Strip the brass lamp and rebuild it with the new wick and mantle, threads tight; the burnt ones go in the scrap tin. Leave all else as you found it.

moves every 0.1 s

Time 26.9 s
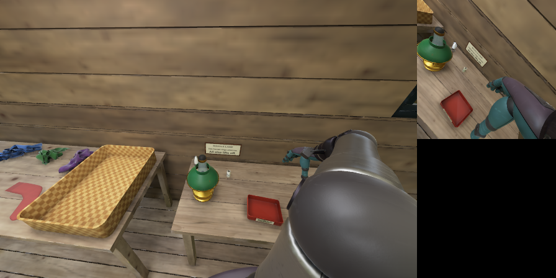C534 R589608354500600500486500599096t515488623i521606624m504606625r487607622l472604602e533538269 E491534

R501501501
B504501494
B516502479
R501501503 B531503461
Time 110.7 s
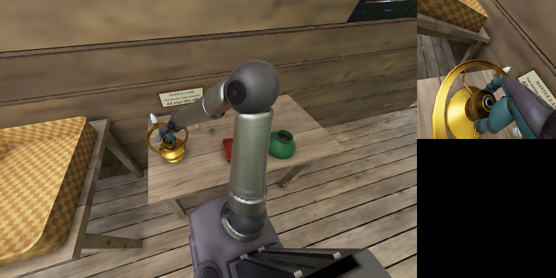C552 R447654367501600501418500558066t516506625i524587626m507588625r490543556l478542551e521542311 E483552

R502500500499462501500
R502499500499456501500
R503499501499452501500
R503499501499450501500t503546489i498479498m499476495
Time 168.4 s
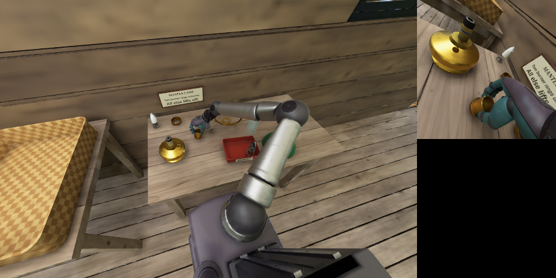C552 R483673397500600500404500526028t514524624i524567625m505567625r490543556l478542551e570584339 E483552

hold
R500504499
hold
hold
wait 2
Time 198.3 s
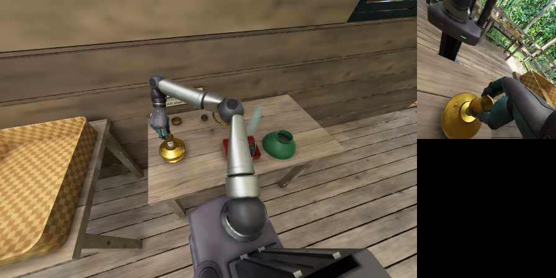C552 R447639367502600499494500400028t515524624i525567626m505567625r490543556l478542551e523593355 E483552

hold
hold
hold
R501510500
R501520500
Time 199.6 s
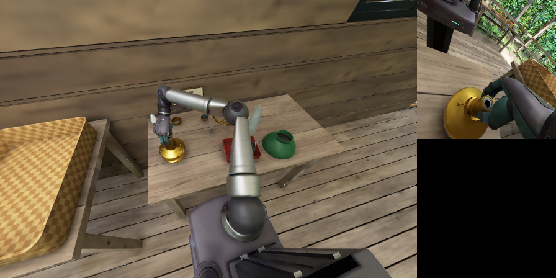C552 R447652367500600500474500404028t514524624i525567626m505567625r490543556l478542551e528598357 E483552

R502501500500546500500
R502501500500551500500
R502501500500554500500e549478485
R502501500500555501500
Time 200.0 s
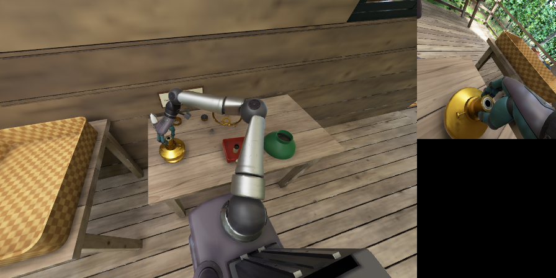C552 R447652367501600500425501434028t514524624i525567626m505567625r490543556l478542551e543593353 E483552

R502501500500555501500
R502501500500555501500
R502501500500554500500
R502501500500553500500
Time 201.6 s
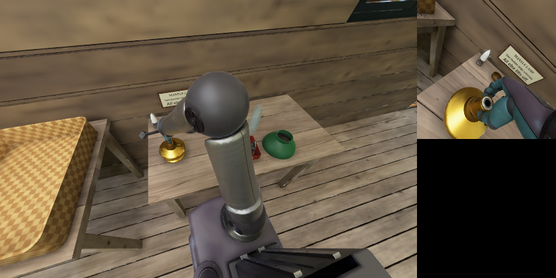C552 R448652367499600500468500595028t516524624i523568626m507567625r490543556l478542551e503539295 E483552

R502500499500543499500
R502500499501546499500
R502500499501548500500t504536486
R502500499501550500500
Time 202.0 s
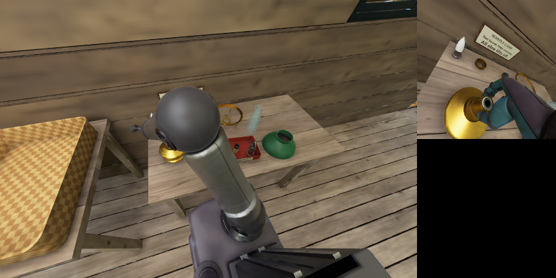C552 R448652367499600500521500598029t516524624i523568626m507567625r490543556l478542551e492542291 E483552

R502500499500551500500
R502500499500552499500t504535486i498480493
R502500499500553499500
R502500499500554499500t504535487m499485494
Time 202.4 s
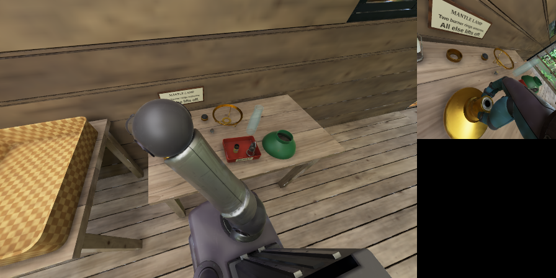C552 R448652367500600500572500569029t515523624i524567625m507567625r490543556l478542551e481549292 E483552

R502500499500554500500e471529522
R502500499500553500500
R502499499499548500500
R501499499499541500500
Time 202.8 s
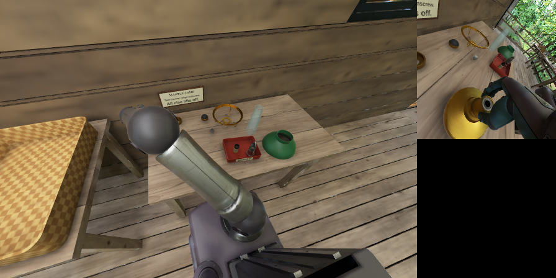C552 R448652367500600500598500518028t514523624i524566625m507567625r490543556l478542551e473557299 E483552

R501499499499532500500
R501499499500523500500
R502499499500514500500
Rt507535487i497482494
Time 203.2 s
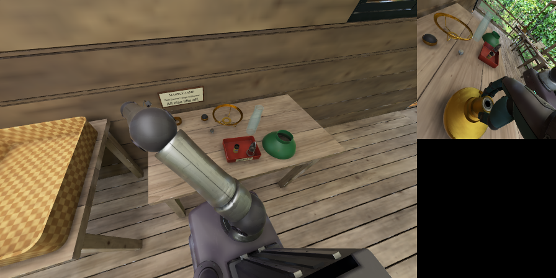C552 R448652367500600500600500493028t514523624i524566625m507567625r490543556l478542551e470562304 E483552

hold
hold
R502500499500501500500t505526492i497487496m499489496
Rt501508499i499496499m500497499
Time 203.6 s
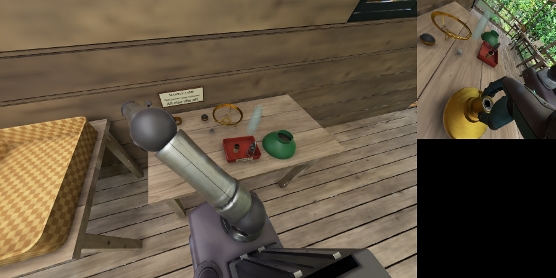C552 R448652367500600500600500491029t515523624i524567625m507567625r490543556l478542551e470563304 E483552

Rt500499500i500501500m500501500
Rt500497500i500503500m500504500
R501500500500492500500t500496499i500505500m500506500
R500499500500482500500t501487499i500516500m500516500r500498503l500499501
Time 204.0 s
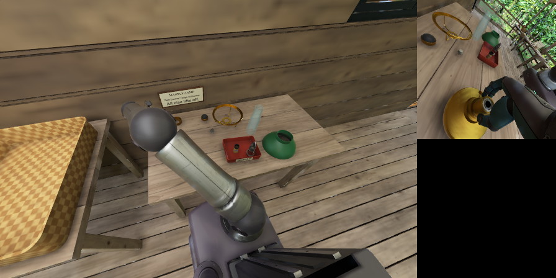C552 R448653367500600500600500495039t514518624i524571626m507572626r490543556l478542551e470562304 E483552

R500498499500469500500t501489500i500513500m500513500r500498506l501498505
R501498499500458500500t501494501m499507500r500498505l500499504
R501499499500448500500t500500501i499502500l500499502
R501499500501441500500t500502500r500500502l500500502
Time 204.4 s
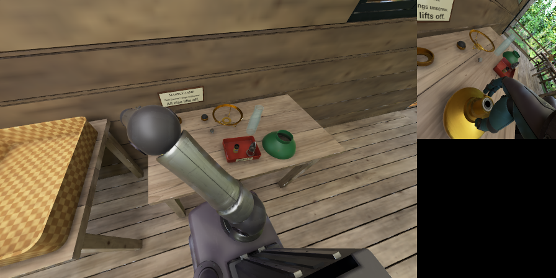C552 R448652367500600499590500543058t515509625i524583626m506583626r490540562l478540555e474556298 E483552

R501499500501437500500r500500502
R501499499501435500500r500500502
R500499499500436500500r500500502l500500502
R500499498500437500500r500500502
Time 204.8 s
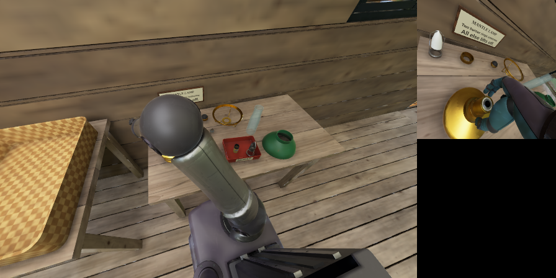C552 R448652368500600500537500593057t515511624i523583626m506583626r490540564l478540558e486546291 E483552

R500499498500439500500r500500502
R501499498500441501500l501500501
R502499499500448501500
R502498500500454501500
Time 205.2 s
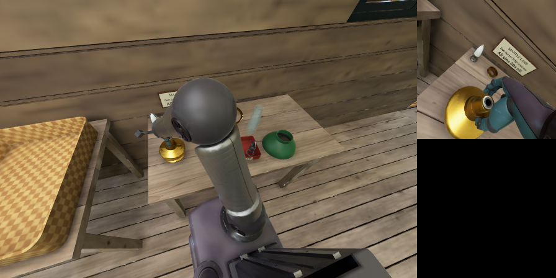C552 R448653367501600499472501596057t515511624i523583626m506583626r490540566l479540559e498540292 E483552

R501498500501460501500l500499501
R501498501501464501500e542499533
R502499500500468501500
R502499501500469501500e548508541
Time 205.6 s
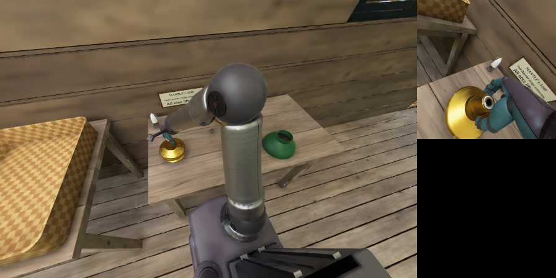C552 R448653367501600500435501576057t515511624i523583626m506583626r490540566l479539560e512539303 E483552

R501498501500468501500
R501498500500466501500e558522548
R501497500500464501500
R501497500499457501500
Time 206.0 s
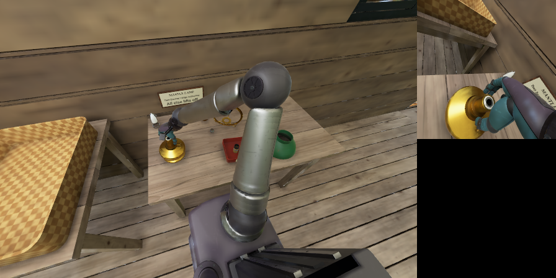C552 R447653367502600500411502545057t515511624i523583626m506583626r490540566l479539560e530545318 E483552

R501497500499448502500e565562565
R501496501500441502500
R501497501500437502500
R501498500500435501500
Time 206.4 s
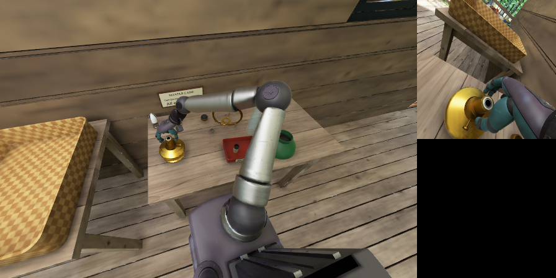C552 R447652367501600501402501480057t515510624i523583626m506583626r490540566l479539560e548567338 E483552

R502500500499434501500
R501500499499434500500
R501501499499435500500
R500501499500440499500e448533520
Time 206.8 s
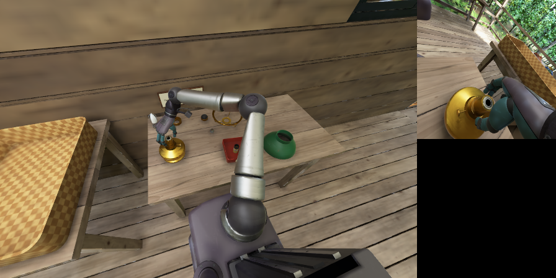C552 R448652367499600500443500418057t515510624i523583626m506583626r490540566l479539560e540586351 E483552

R500501499500447499500
R500500498500457499500
R500500498500467499500
R500500498500479499500
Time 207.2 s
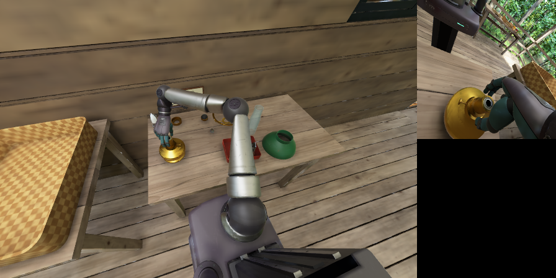C552 R448652367499600500488500401057t515510624i523583626m506583626r490540566l479539560e527592355 E483552

R501500499500489499500
hold
hold
hold
Rt500508500i500492500m500491500
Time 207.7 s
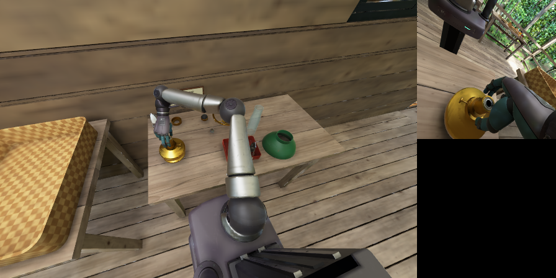C552 R448652367500600500494500400057t515510624i523583626m506583626r490540566l479539560e523593355 E483552

Rt500512500i500488500m500488500
Rt500512500i500488500m500487500
R500500499500501500500t500510500i500487500m500488500
Rt500509500i500494500m500499500
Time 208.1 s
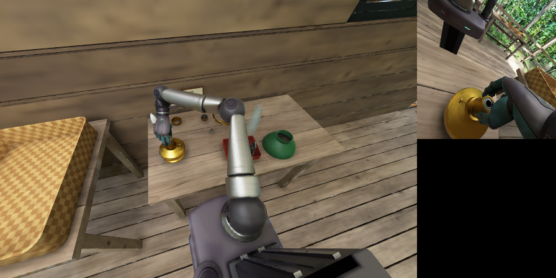C552 R448652367500600500494500400032t515523625i524569626m506570627r490540566l479539560e523593355 E483552

R501500500501502500500t500505499i500496499m500495498
R501500500501508500500t502523493i498489496m499487494r500501498l500501498
R501500499500515500500t504537485i497480493m499479491r500500497l501500497
R501500499500527500500t505541481i497478492m499477490r500500497l501500497e526496499
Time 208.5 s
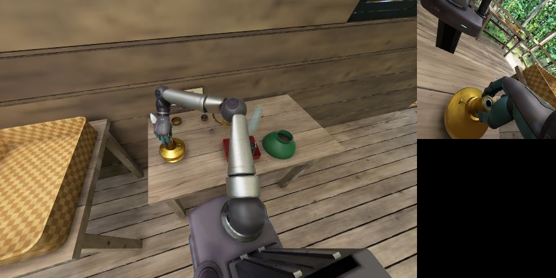C552 R448652367500600500486500401029t515525624i524568625m506569625r490540564l479539558e525592355 E483552

R501499499500537500500t505542480i497476491m499475489r500500497l501501497
R501499499500546501500r500500497l501500497
R501499500500551501500t504535486i497480494m500479492r500500497l500500498
R501499500500553501500t504532488i497482494m501482493r500500497l500500498
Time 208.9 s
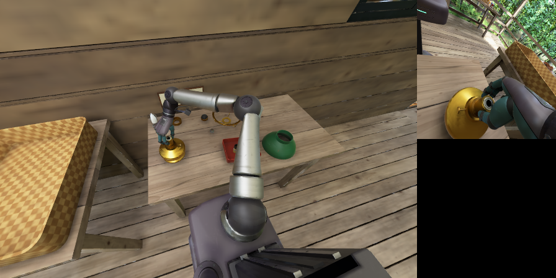C552 R447653367500600500442500419028t515525624i525567625m505568625r490540560l479539554e538587352 E483552

R501499500500554500500t504535486i497480493m501480492l500500498
R501500500500554500500t504536485m500479491r500501497l500501498e529460472
R501500500500554500500
R501500500501553501500t504535486m498480492l500501499
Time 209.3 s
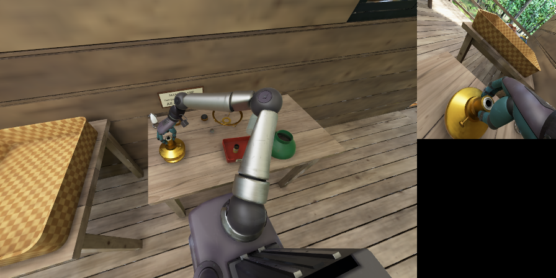C552 R447653367501600499405501469028t515525624i525567625m507569626r490541557l479540552e548574344 E483552

R501500500501552500500t504534487i496481494r499501499l500501499
R501500500501551500500t504530489i496483495m499482493
R501501500501550500500t504531489r500501499l500501499
R502501500501547500500t504533488i497482494m500482493r500502499
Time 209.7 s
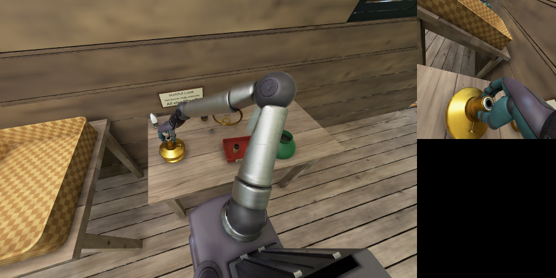C552 R447653367501600500404501528028t515524624i524567625m506568626r490542556l478542551e540554328 E483552

R502501500501543500500t504535487i497481494m500481493
R503500500501538500500t505535486m500480492e438469445
R503500500500534500500t505536486i496480493
R503500500500531500500e448487456
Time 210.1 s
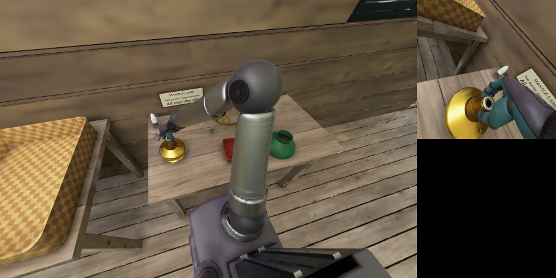C552 R447653367500600500427500568028t516525624i524567626m507568626r490543556l478542551e520541309 E483552

R502500500500531499500t504536485e450492458
R502500499501531499500e455497462
R502500499501533499500t504537485i497479493
R503500500501536499500
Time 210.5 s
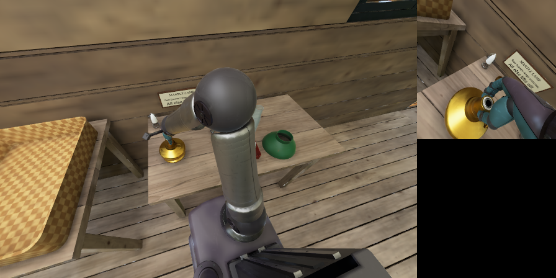C552 R447652367499600499455500589028t516525624i524567626m507568626r490543556l478542551e505539297 E483552

R502500500501540499500
R502500500501543498500
R502500500500546498500t503537485
R502500500500547499500
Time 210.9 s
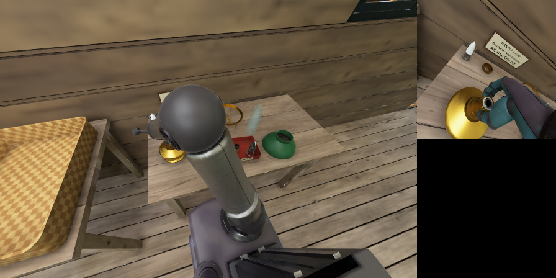C552 R447652367499600500502500600028t516524624i524567626m507568626r490543556l478542551e493541290 E483552

R502500499500549499500
R502500499500551499500t503536486i497481494m499482493
R502500499500552499500
R502500499500553499500t502535487e467525514
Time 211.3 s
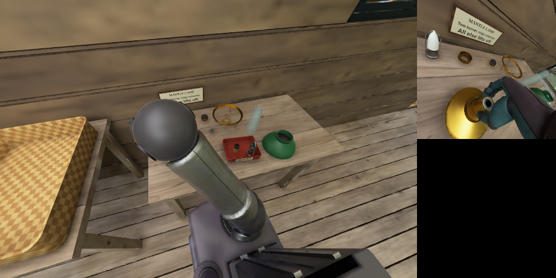C552 R448652367499600500557500582028t516524624i524567626m507568626r490543556l478542551e482548290 E483552

R502500499500553499500t502534487i497482494m499483493
R502500499500553499500
R502500498499551500500t503533488
R502500498499546500500i497483495m499484494
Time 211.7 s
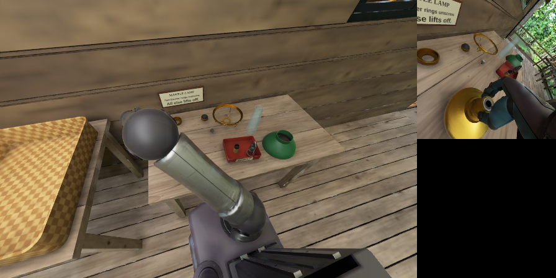C552 R448653367500600501594500535029t515523624i524566626m507568626r490543556l478542551e472557296 E483552

R502500498499540500500
R501500498499531500500
R501500499499522500500
R501500499499512500500t504532489i498484494
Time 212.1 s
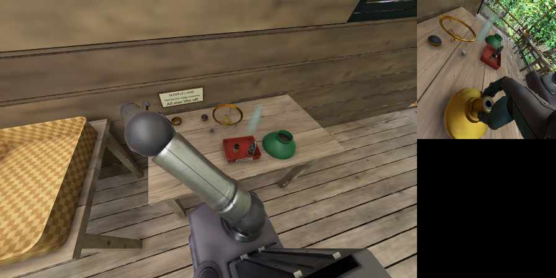C552 R448653367500600501600500496029t515524624i524567626m507568626r490543556l478542551e468563301 E483552

Rt503531489m499485494
Rt503529490i498485495
Rt504533488i497484495m499484494
Rt504536486i497482494m500482493
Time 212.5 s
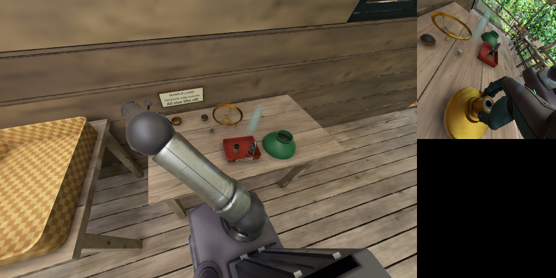C552 R448653367500600500600500491028t515523624i524566625m506568626r490543556l478542551e468564302 E483552

Rt504536487
Rt502517496i499492498m500492497
R501500499500501500500t500499500i500501500m499500500
Rt500497500i500503500m499503500
R501500499t500496500i500504500m500504500
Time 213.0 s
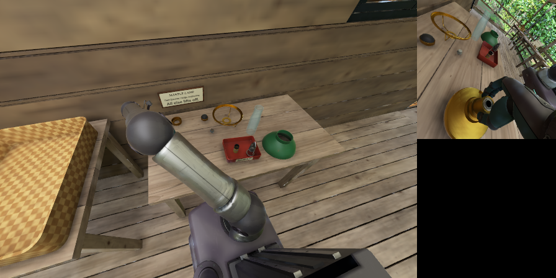C552 R448653367500600500600500491033t515521624i524568626m506569626r490543556l478542551e468564303 E483552

R501499499500494500500t500489500i500513500m500512500r500499502l500499501
R501499499500486500500t500483500i500519500m500518500r500498506l501498505
R501499499500473500500t500488500i500514500r500499504l500498504
R501499499500462500500m500507499r500497504l500500504
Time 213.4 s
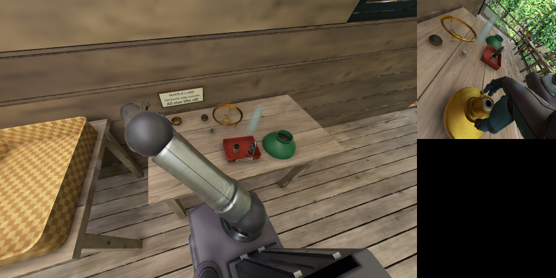C552 R448653367500600500600500504065t515506625i524586626m506586626r490542560l478540554e469562300 E483552

R501499500500451500500r500498504l500499504
R501499500500442500500l501499504
R501499500500437500500t500501500r500500502
R501499499500435501500r500500502
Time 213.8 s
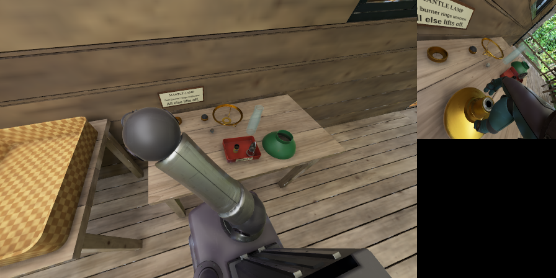C552 R448653368500600500579500562067t515505624i524587626m506588625r490539564l479539559e476552292 E483552

R501499498500436501500l500500501
R501500498501437501500r500501501
R501502498501438500500
R501503498501440500500
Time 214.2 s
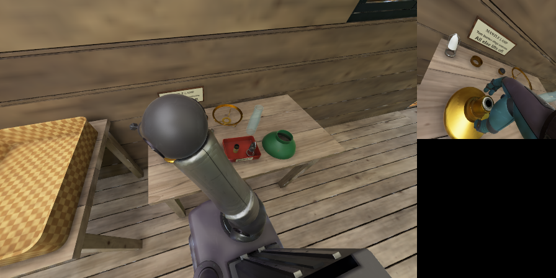C552 R447653367500600500516500599067t515506624i524587626m506588625r490540566l478539560e489543289 E483552

R501504499500446500500
R502503499500454501500
R502503500500461501500
R501502501500465501500e539498534
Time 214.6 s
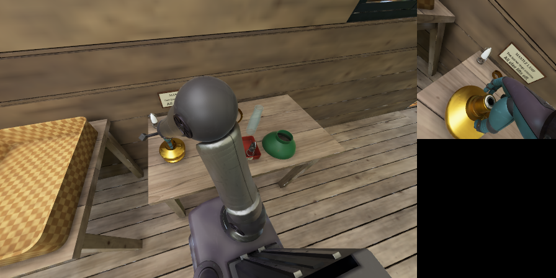C552 R448655367501600500459501591067t515506624i524587626m506588625r490540566l478539560e501540295 E483552

R501502501500469501500
R501501501500471501500
R502501500500471501500e552511545
R502501500500469501500
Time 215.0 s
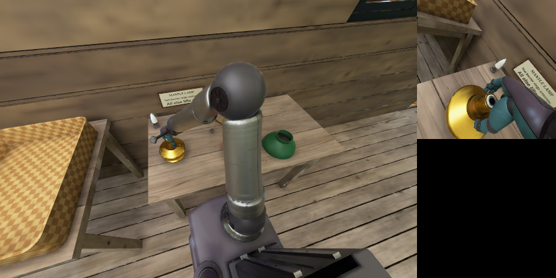C552 R448656367501600500430501571067t515506624i524587626m506588625r490540566l478539560e515541309 E483552

R501501500500467501500e560525551
R501501500500465501500e561534553
R500501500500457501500
R500502500499448501500e567570566
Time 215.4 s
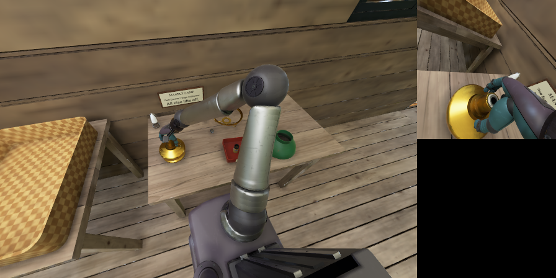C552 R447657367502600500407502537067t515506624i524587626m506588625r490540566l478539560e535552326 E483552

R501502501499441502500
R501503501500437502500r500500501
R501504501500435502500
R501504500500434501500
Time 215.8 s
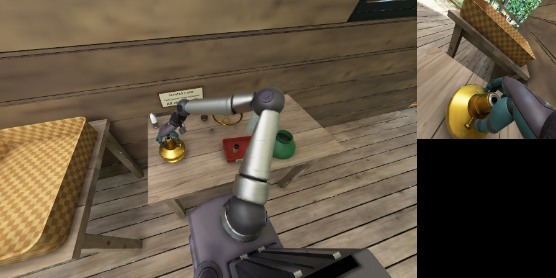C552 R447658367501600501405501469067t515506624i524587626m506588625r490540566l478539560e549579346 E483552

R501503499499434500500
R501501498499436500500
R501500498500441500500
R500500498500448500500
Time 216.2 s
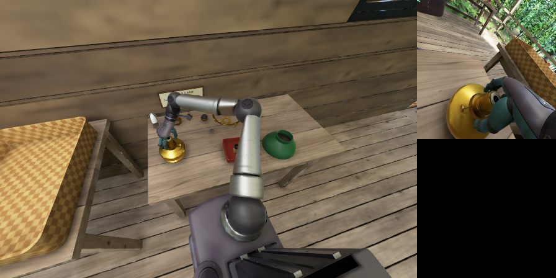C552 R448659367499600500451500413067t515506624i524587626m506588625r490540566l478539560e536594355 E483552

R500500498500458499500
R500500498500468499500
R501499499500480499500
R501499499
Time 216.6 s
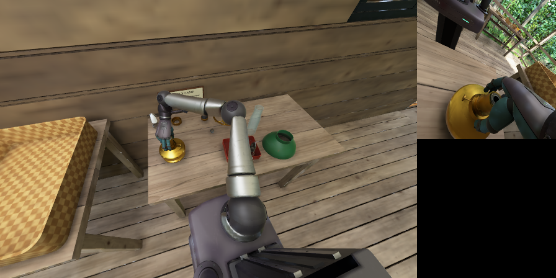C552 R448659367500600500490500400067t515506624i524587626m506588625r490540566l478539560e525597356 E483552

hold
R501499499501499500500
hold
hold
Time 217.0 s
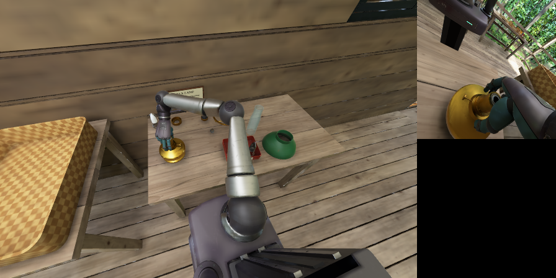C552 R447659367500600500494500400067t515506624i524587626m506588625r490540566l478539560e523597356 E483552

Rt500509500i500492500m500491500
Rt500512500i500490500m500488500
R501499499500501500500t500511500i500490500m500488500
Rt500510500i500488500m500489500
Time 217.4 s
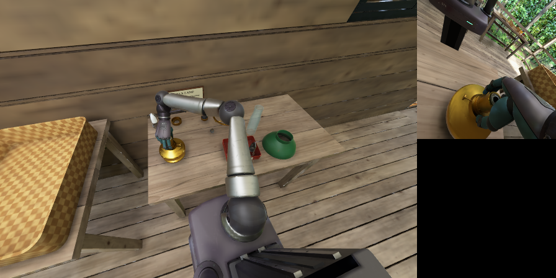C552 R447659367500600500494500400046t515516625i524578626m506577625r490540566l478539560e523597356 E483552

Rt500508500i500494500m500495500
R501499500500502500500t500505499i499496499m500497499e503504501
R501500500500508500500t502523494i498489497m500489496r500500497l501500498
R501500500500516500500t503531490i498484495m500484494
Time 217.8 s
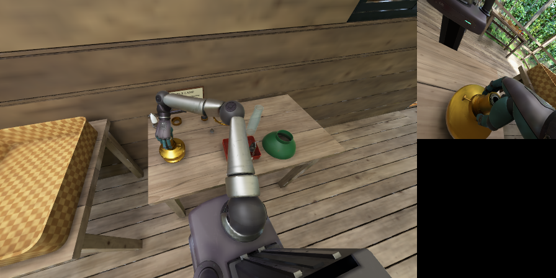C552 R447660367501600500490500400041t515519624i524574626m506574625r490540566l479539559e524597356 E483552

R501499499500528501500t503532490i498483496m500484494r500500497l501500497
R501499499501539501500t503535488i497481495m500482493r500500497
R501499499500548501500t503539486i497479495m499480493r500500497l501500497
R501499500500553500500t504541484i497478494m499479492r500500497e548478487
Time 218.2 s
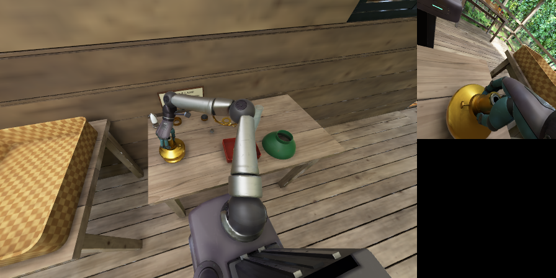C552 R447660367500600500453501412039t516520624i524573625m506574625r490540562l479539556e535594355 E483552

R501499500500556501500r500500497l500500498
R501499500500556501500r500500497l500500498
R501499500500556501500t503539485i497479494m500480492l500500498
R501499500500556501500t503537486i497480494m500481493r500501498l500501498
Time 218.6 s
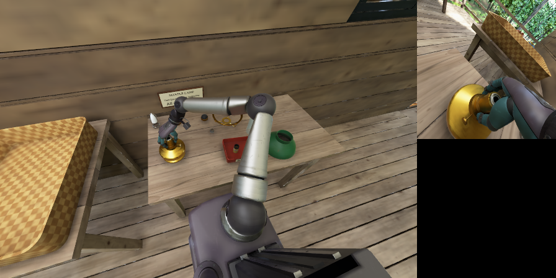C552 R447660367501600500409501458039t516520624i525573625m506574625r491540559l479539553e548582348 E483552

R501500500501555500500t502535488i497481495
R501501499501554500500t502531491i497483496m500484495r499501498l500501499
R501502499501553500500t502533489i497482495m499483494r499501499l500501499
R501502499501550500500
